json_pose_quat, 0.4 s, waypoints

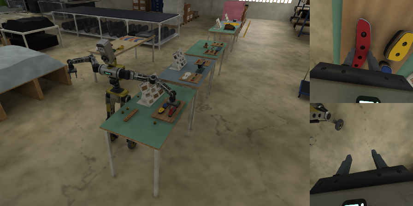R 130 -561 224, 1 0 -100, 76 -65 1, 60. L 21 774 64, 1 0 -100, -1 -100 0, 36. Base. Camera 1717 1372 1313, -76 -36 -54, -44 90 1
{"right": {"position": [0.130, -0.561, 0.224], "rotation": [0.002, 0.907, 0.420, 0.003], "gripper": 0.060}, "left": {"position": [0.021, 0.774, 0.064], "rotation": [0.002, -1.000, 0.005, -0.005], "gripper": 0.036}, "base": [0.000, 0.000, 0.000]}

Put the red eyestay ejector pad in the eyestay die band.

{"left": {"position": [0.021, 0.774, 0.056], "gripper": 0.050}}
